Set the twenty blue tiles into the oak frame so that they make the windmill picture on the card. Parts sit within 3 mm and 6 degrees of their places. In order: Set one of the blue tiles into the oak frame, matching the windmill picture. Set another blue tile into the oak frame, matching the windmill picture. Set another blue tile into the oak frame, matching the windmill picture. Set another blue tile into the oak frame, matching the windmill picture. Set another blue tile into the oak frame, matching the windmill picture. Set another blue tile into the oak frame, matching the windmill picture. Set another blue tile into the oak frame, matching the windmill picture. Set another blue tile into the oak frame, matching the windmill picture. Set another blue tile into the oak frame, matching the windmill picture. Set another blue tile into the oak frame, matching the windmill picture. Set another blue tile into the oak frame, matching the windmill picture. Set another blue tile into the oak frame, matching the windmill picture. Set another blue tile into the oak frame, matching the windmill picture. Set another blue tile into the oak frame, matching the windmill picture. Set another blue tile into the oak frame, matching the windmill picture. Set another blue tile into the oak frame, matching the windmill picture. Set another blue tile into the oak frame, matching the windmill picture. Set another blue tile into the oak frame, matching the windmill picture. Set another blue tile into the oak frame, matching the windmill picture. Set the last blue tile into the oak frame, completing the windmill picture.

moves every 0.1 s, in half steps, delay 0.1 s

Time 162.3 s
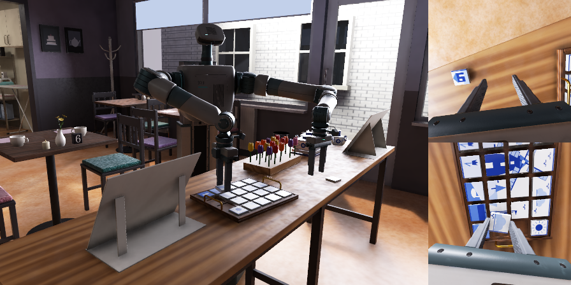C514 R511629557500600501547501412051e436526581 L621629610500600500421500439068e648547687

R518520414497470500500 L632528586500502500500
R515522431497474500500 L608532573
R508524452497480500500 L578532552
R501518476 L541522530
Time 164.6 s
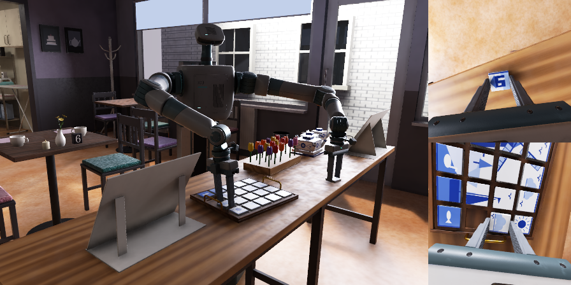C514 R513638540510599496564490424051e437538580 L646642625499600500420500440051e653549707

hold
hold
hold
hold
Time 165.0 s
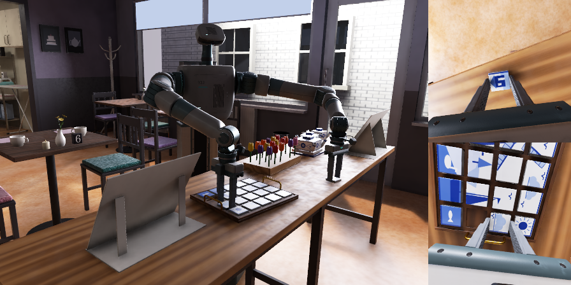C514 R513639540500600500564500423051e445539581 L646642625500600500420500440051e653549706

hold
R494504500500500500510
R494504500500500500503
R497494500 L497488500
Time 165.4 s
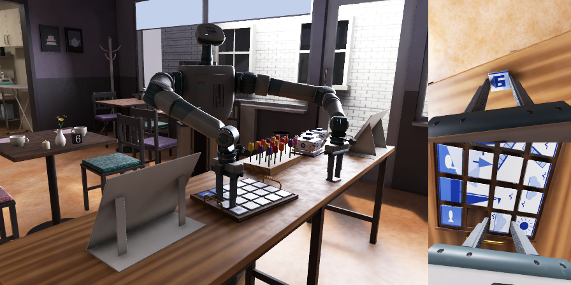C514 R513640540500600500564500423060e445539581 L646642625500600500420500440051e653549706

R499476499e506484500 L499468501
R497456500e501472499 L484446493499504499500
R499436501e499460499 L455432480499512499500
R487438513 L418434461500522500500
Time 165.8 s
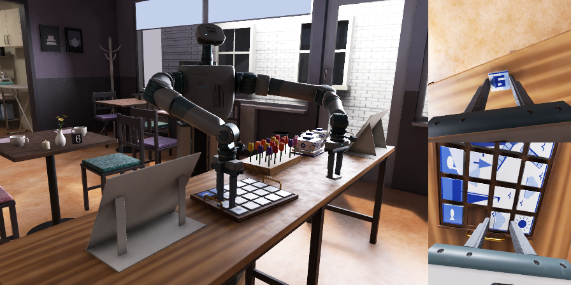C514 R513636540500600500564500423054e444536581 L645637625500600500419500441051e654548707

R470454524 L387448444501532499500
R452474540501500501514 L371462434501538499500
R441482548 L361472430500542500500
R435482557 L360478429500544500500e461502391
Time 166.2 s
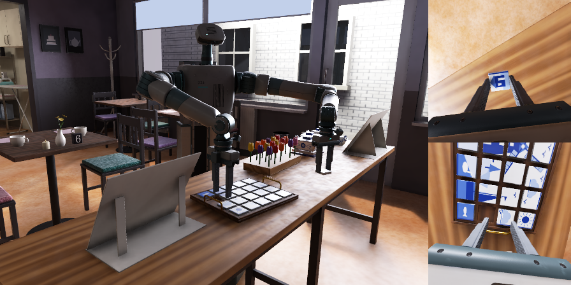C514 R508629544500600500564500423068e438530580 L627629615501600500410501457051e652546698

R431480558 L358482430499544501500
R428480555 L358488430500542500500
R424478548 L358490430500542500500
R421478537 L360492429500542500500
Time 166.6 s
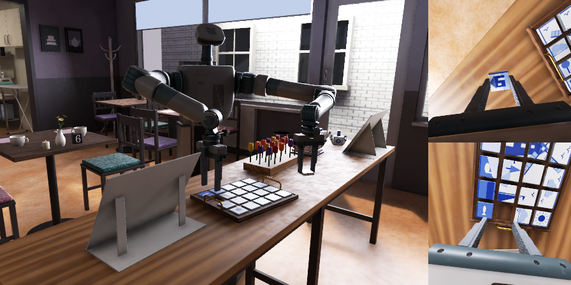C514 R497625553500600499564500423068e425525581 L603627603500600500402500481051e645547680

R418476523e425476516 L360494429499542501500e422504383
R417474505 L360496429499542501500
R418474486 L360496429499542501500
R421474472 L360500431499542501500
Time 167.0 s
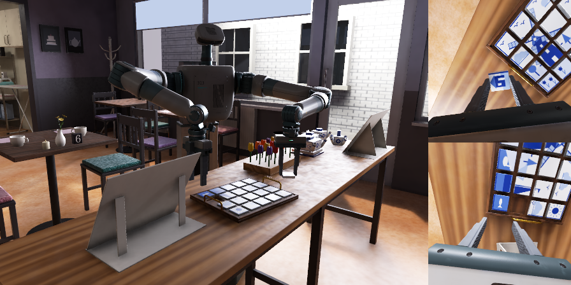C514 R483622556500600500564500423068e411520584 L580626591500600500400500506051e632547661

R425474462 L358500430499542501500
R426474458500500500500 L358504430497542500500e385504403
R428474454 L360504429497542500500
R426474455 L361504430497542500500
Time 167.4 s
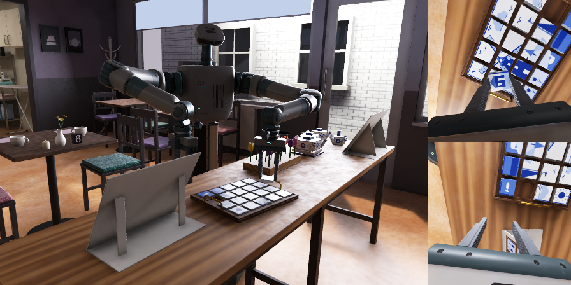C514 R470618550500600500564500423068e401519587 L556627579500600500405500530051e615549644

R428474456e468496513 L361504430497542500500
R428474456e470494513 L362508431497542500500
R429476455e475496511 L362510431497542500500
R429482455e476504510 L362516431499542501500
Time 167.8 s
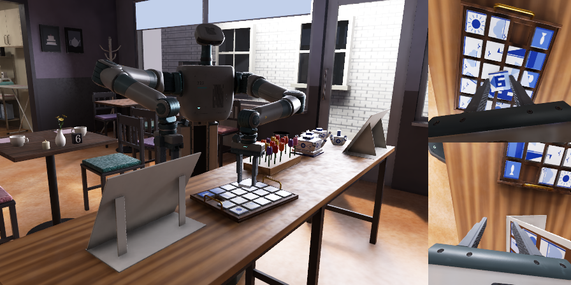C514 R458614542500600500564500423068e393519590 L532628567500600500415500553051e592549630

R429496455e483510506 L362520431499542501500
R436508462 L380526440497540500500
R450516471 L406528452496532499500
R469512480 L442524471496522499500
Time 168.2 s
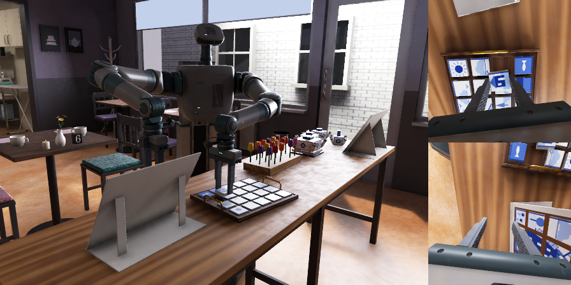C514 R446614534500600501564500423068e389519592 L509632555500600501430499572051e564552623

hold
R496500499
hold
L503498503
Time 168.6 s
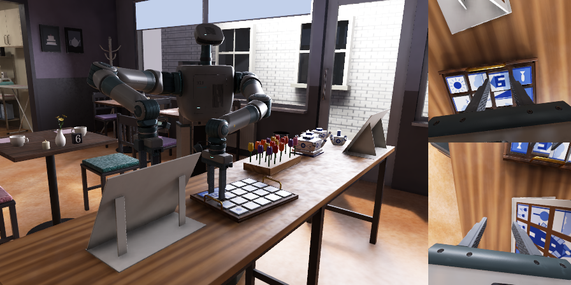C514 R443615532500600500564500423068e388521593 L504635553500600500435500576051e553553622

hold
hold
hold
R504496504 L504498504
R506496506
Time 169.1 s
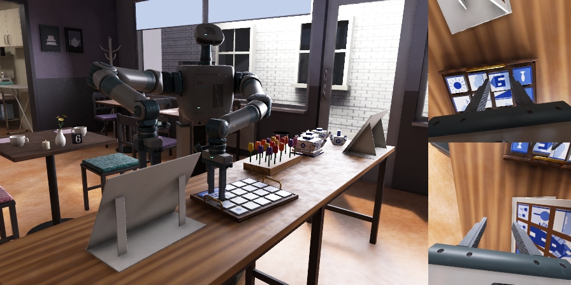C514 R443615532500600500564500423068e388521593 L504635552500600500435500576051e553554622

L504498504
hold
hold
L501508504493502487500
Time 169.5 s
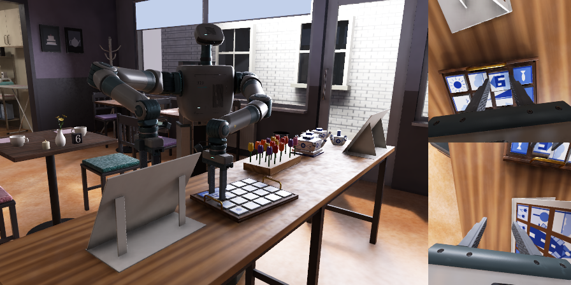C514 R443615533500600500564500423068e388521593 L504635553500600500435500576051e553554622

L500518506489502477500
L492518506489502477500
R500496503 L487512504496500490500
L490506501504500504500
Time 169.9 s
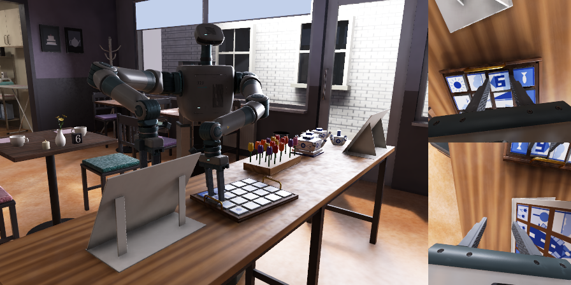C514 R443615533500600500564500423068e388521593 L504638553510599495437511577051e550554622

L497508503507500516500
L501506501507500518500
L501508501506500517500
hold
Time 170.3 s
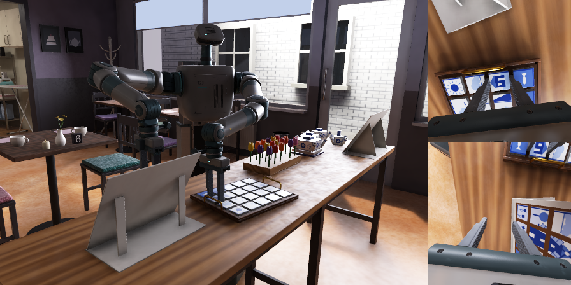C514 R443615533500600500564500423068e388521593 L503639553503600499436503577051e550555622

hold
hold
hold
L501502501499500501510
L501502501499500501503
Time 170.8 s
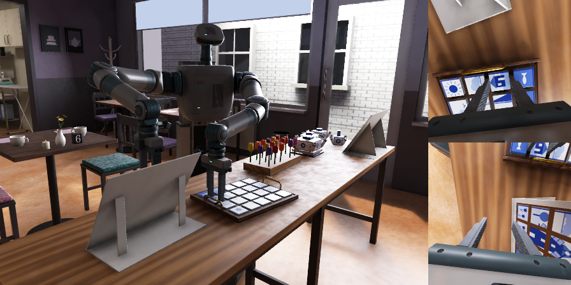C514 R443615533500600500564500423068e388521593 L503639553500600500436500577051e550556623

L500500503
L500486503
L500464503500500500500
L501444504
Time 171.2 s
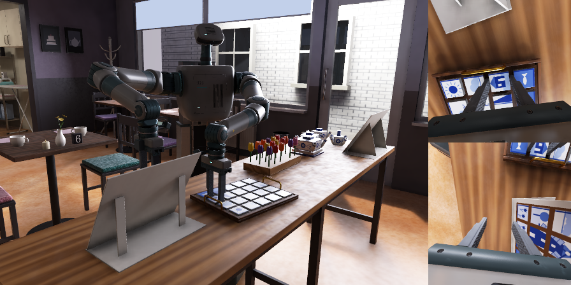C514 R443615533500600500564500423068e388521593 L503639553500600500436500577054e551556623

L507432507e511462491
L533428524e559458497
L565430545500500500514e608460505
L601442569e650470519
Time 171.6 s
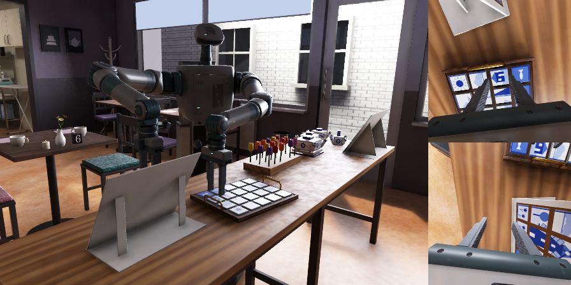C514 R443615533500600500564500423068e388521593 L504629553500600500436501577054e555550622

L625454584e668476535
L639464593e671480549
L640472597
L642476598
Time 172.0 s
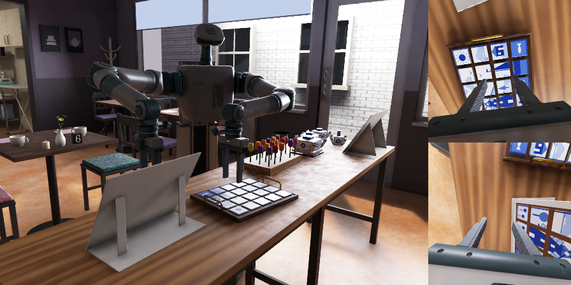C514 R443615533500600500564500423068e388521593 L523621565500600499436501577068e583545626

L642478598
L643482597
L643484597e631490596
L643486597e624488603
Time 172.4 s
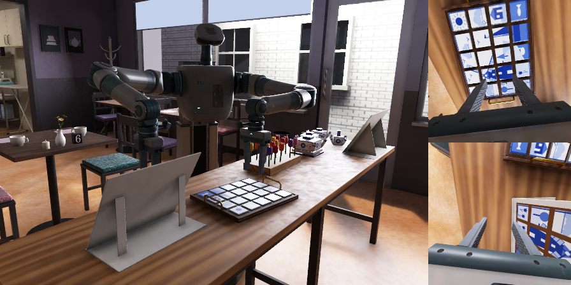C514 R443615533500600500564500423068e388521593 L546617581500600499436501577068e609543639

L639488596e614486607
L619490581e591494596
L589492563e564492572
L553496538
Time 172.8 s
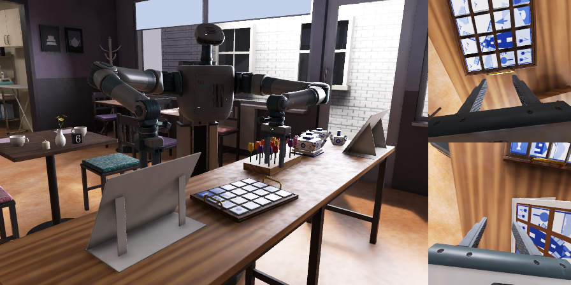C514 R443615533500600500564500423068e388521593 L569615596500600499436501577068e630541657

hold
hold
L503498503
hold
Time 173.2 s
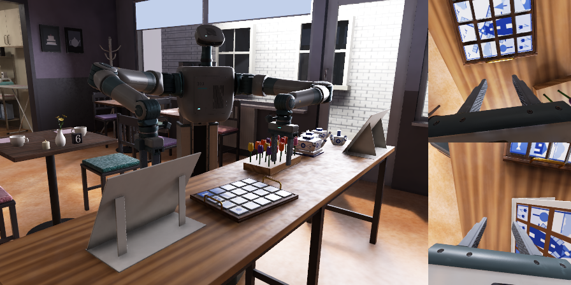C514 R443615533500600500564500423068e388522593 L576615601500600500436500577068e635540663

hold
hold
hold
hold
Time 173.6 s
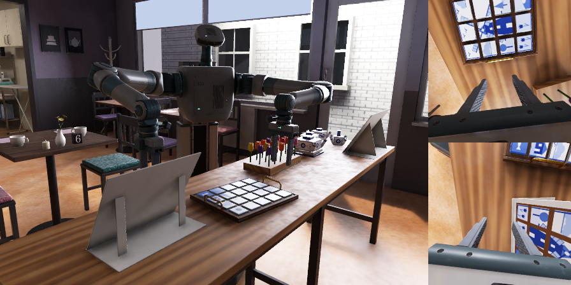C514 R443615533500600500564500423068e388522593 L576615601500600500436500577068e635540663

hold
hold
hold
hold
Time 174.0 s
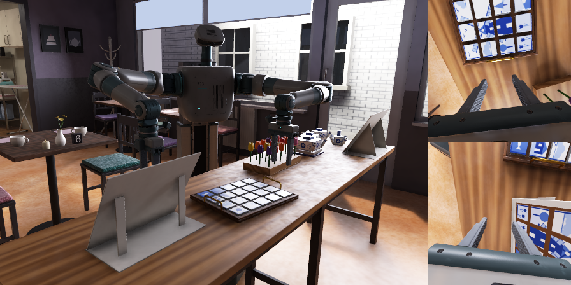C514 R443615533500600500564500423068e388522593 L576615601500600500436500577068e634540663

hold
hold
hold
hold
